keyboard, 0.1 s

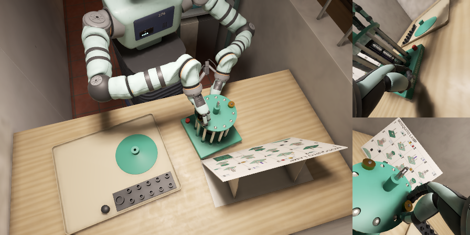R 86 799 424, -1 100 1, 45 1 -89, 33, tips 13 16 105, 21 62 106, 6 62 105. L 162 965 594, -2 100 -5, 28 5 96, 0, tips 28 -66 80, 25 -92 102, 4 -34 54. Base. Camera 1000, 0 89 46, 100 1 0

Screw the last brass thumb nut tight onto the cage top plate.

R> f1 q8
